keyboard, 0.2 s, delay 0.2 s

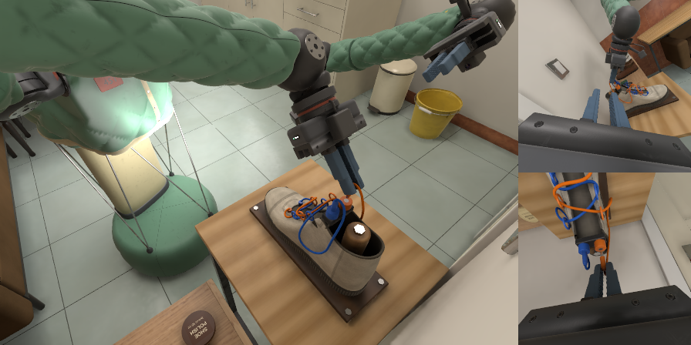R 134 345 290, 41 71 -57, 81 0 59, 8. L 301 250 464, -70 13 -70, -39 75 53, 19. Camera 582, -3 73 68, 100 4 0

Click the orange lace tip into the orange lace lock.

R> f5 x8
